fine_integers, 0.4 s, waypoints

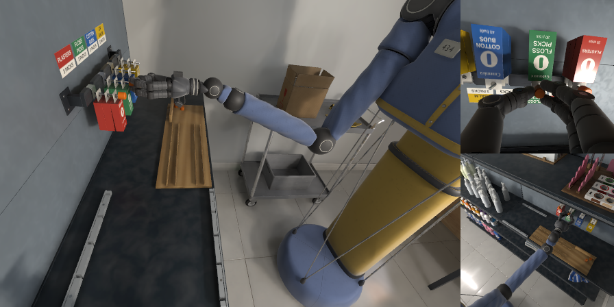R 1057 -320 264, 100 -4 2, 4 100 -1, 8, tips 0 -15 175, 15 14 177, -15 16 177. Base. Camera 974 444 583, -29 -73 -63, -96 25 14
105691,-32000,26393,247,15483,-351,792,0,-1504,17499,1517,1433,17669,-1517,1643,17722,0,0,0

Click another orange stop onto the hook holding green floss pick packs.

107075,-32131,26577,251,15483,-351,0,0,-604,17199,1517,833,17469,-1517,644,17332,3,-11,0
